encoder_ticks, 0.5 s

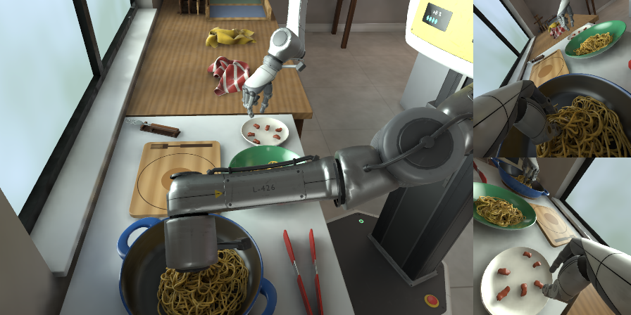R joints 0 84 -67 120 -26 -30 99, 357 -395 68, 0 0 -100, 98 20 0, 14, tips 15 29 134, 16 72 135, 7 47 81, -11 43 72. L joints 61 11 -43 31 87 -69 -82, 723 55 66, 0 0 -100, 9 100 0, 7, tips 15 -32 134, 26 -54 136, 4 -56 137, -11 -53 131. Torso joints 815. Base. Camera 816 466 705, -31 -69 -65, -92 40 2
2053,3008,1287,3417,1758,1702,3179,14,15,29,134,16,72,135,7,47,81,-11,43,72,2741,2169,1554,2396,3039,1262,1119,7,15,-32,134,26,-54,136,4,-56,137,-11,-53,131,815,0,0,2048

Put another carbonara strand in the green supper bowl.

2053,3008,1287,3417,1757,1701,3179,14,15,28,135,17,73,135,7,47,80,-11,44,72,2716,2239,1521,2570,3045,1251,1232,76,11,-5,134,25,-96,135,6,-96,135,-11,-97,132,815,0,0,2048
